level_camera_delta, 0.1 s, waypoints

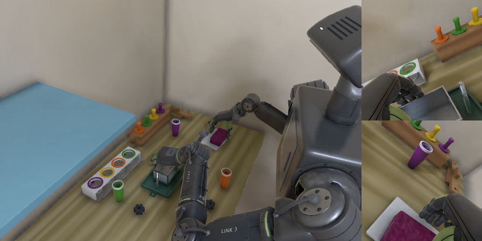R 218 772 1006, 0 100 0, -85 0 52, 71, tips 15 4 125, 21 90 126, 4 90 125, -12 91 122, -27 91 109. L -12 758 777, -4 96 29, 89 17 -42, 61, tips 16 -8 125, 21 -85 125, 4 -85 125, -13 -85 121, -28 -102 104. Base. Camera 817, 3 58 82, 100 -5 0

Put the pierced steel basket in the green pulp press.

R499502500501500501500t500500500i500500500m500500500r500500500l500501499 L500504500500501501486t501468495i499516498m500510498r500504499l500500500 B500500500
